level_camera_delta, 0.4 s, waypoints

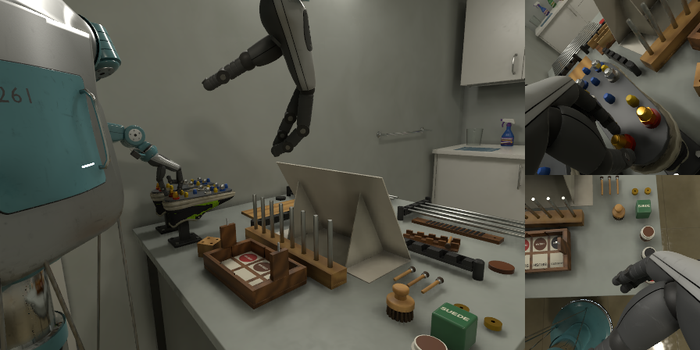R -19 -8 394, -69 65 32, 71 70 10, 96, tips 15 -12 123, 21 106 124, 4 106 125. L -326 232 1009, 0 100 0, -90 0 -44, 11, tips 17 -28 124, 16 -65 125, 7 -43 70. Base. Camera 416, -1 18 98, 100 4 0

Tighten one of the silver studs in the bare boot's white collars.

Rt500500500i500500500 L501490500500500500499t499500500i500500500m499499504 B500500500
